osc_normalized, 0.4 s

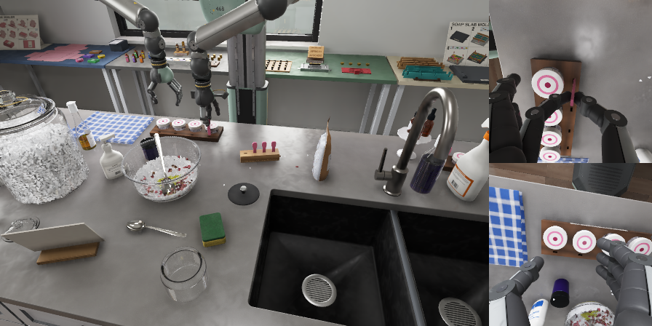R 398 -244 1057, 0 0 -100, -22 98 0, 78, tips 0 -50 145, 23 46 147, 0 46 147, -23 47 147. L 443 -53 999, 1 1 -100, 100 1 1, 0, tips 0 13 145, 23 -78 145, 0 -4 147, -23 -87 141. Base. Camera 1437 333 1597, -77 -18 -62, -21 98 -3

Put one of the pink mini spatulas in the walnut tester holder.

[0.000, 0.000, 0.000, 0.000, 0.000, 0.000, -0.24, 0.000, 0.000, 0.000, 0.000, 0.000, 0.000, 0.000, 0.000, 0.000, 0.000, 0.000, 0.000, 0.000, -0.010, -0.024, 0.000, 0.000, 0.000, 1.00, 0.000, 0.000, 0.000, 0.000, 0.000, 0.000, 0.000, 0.000, 0.000, 0.000, 0.000, 0.000, 0.000, 0.000, 0.000]
